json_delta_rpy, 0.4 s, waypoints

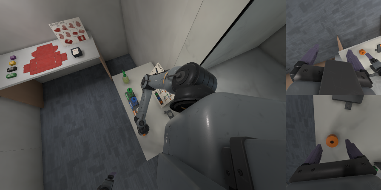R 174 -120 101, 0 0 -100, -60 -80 0, 76. L 315 235 314, 0 0 -100, 0 -100 0, 94. Base. Head -80 66. Camera 170 -58 1072, 7 -40 -91, -98 -18 0

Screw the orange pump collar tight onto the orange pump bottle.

{"right": {"position": {"x": -8.1, "y": 16.4, "z": -11.3}, "rotation": {"roll": -0.1, "pitch": -0.1, "yaw": 12.3}, "grip": 0.82}, "head": {"pan": 0.1, "tilt": 0.0}}
